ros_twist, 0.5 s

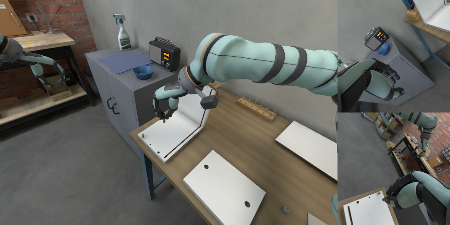R 441 -86 180, 2 2 -100, 50 87 3, 1, tips 13 33 104, 20 46 105, 5 46 105. L 668 256 187, 0 0 -100, -66 75 0, 18, tips 13 -24 105, 20 -55 105, 6 -55 105. Base. Head -14 32. Camera 177 -21 442, 71 -21 -68, -24 -97 5

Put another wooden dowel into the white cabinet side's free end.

right_twist: {linear: {x: -0.030, y: 0.033, z: -0.222}, angular: {x: 0.01, y: 0.01, z: 0.00}}
right_gripper: {position: 0.000}
right_thumb: {thumb_x: 0.000, thumb_y: 0.000, thumb_z: 0.000}
right_index: {index_x: 0.000, index_y: 0.000, index_z: 0.000}
right_middle: {middle_x: 0.000, middle_y: 0.000, middle_z: 0.000}
left_twist: {linear: {x: 0.001, y: 0.000, z: 0.000}, angular: {x: 0.00, y: 0.00, z: 0.00}}
left_gripper: {position: 0.018}
left_thumb: {thumb_x: 0.000, thumb_y: 0.000, thumb_z: 0.000}
left_index: {index_x: 0.000, index_y: 0.000, index_z: 0.000}
left_middle: {middle_x: 0.000, middle_y: 0.000, middle_z: 0.000}
cmd_vel: {linear: {x: 0.000, y: 0.000}, angular: {z: 0.000}}
head: {pan: 0.00, tilt: 0.00}
